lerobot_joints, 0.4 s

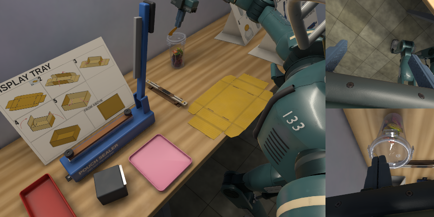R joints 101 70 -78 60 -85 95 -75, 508 -553 205, 30 17 -94, -88 42 -21, 0. L joints 1 105 9 113 108 -94 24, 348 423 169, 0 0 -100, 0 -100 0, 110. Torso joints 313. Base. Camera 244 371 630, 28 -65 -71, -95 -30 -9
{"right_j1.pos": 100.7, "right_j2.pos": 69.7, "right_j3.pos": -77.8, "right_j4.pos": 59.7, "right_j5.pos": -85.5, "right_j6.pos": 95.1, "right_j7.pos": -74.6, "right_grip.pos": 0, "left_j1.pos": 1.5, "left_j2.pos": 105.1, "left_j3.pos": 8.9, "left_j4.pos": 112.5, "left_j5.pos": 108.0, "left_j6.pos": -93.5, "left_j7.pos": 24.0, "left_grip.pos": 100, "t1.pos": 313.0, "forward.pos": 0.0, "left.pos": 0.0, "turn_left.pos": 0.0}

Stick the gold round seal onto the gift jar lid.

{"right_j1.pos": 97.4, "right_j2.pos": 74.8, "right_j3.pos": -78.0, "right_j4.pos": 68.1, "right_j5.pos": -83.7, "right_j6.pos": 92.0, "right_j7.pos": -71.6, "right_grip.pos": 0, "left_j1.pos": 1.5, "left_j2.pos": 105.1, "left_j3.pos": 8.9, "left_j4.pos": 112.5, "left_j5.pos": 108.0, "left_j6.pos": -93.5, "left_j7.pos": 24.0, "left_grip.pos": 100, "t1.pos": 313.0, "forward.pos": 0.0, "left.pos": 0.0, "turn_left.pos": 0.0}
